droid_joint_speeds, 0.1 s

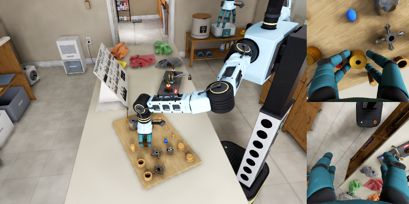R joints -21 133 52 114 -44 92 142, 363 -192 369, 0 0 -100, 0 100 0, 112, tips 19 -66 131, 19 66 131, -19 66 131, -19 -66 131. L joints 108 113 -120 86 84 -76 -73, 250 648 35, 0 0 -100, -67 74 0, 35, tips 18 26 131, 19 -25 131, -19 -26 131, -19 26 131. Torso joints 725. Base. Camera -259 1073 767, 58 -55 -61, -71 -70 -4

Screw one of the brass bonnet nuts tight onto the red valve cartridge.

[0.00, 0.01, 0.00, -0.01, 0.00, 0.00, 0.00, 0.00, 0.000, 0.000, 0.000, 0.000, 0.000, 0.000, 0.000, 0.000, 0.000, 0.000, 0.000, 0.000, 0.00, -0.01, -0.01, -0.01, 0.01, 0.00, 0.00, 0.75, 0.000, -0.062, -0.002, 0.000, 0.063, -0.001, 0.000, 0.063, -0.001, 0.000, -0.063, -0.001, 0.000, 0.000, 0.000, 0.00]
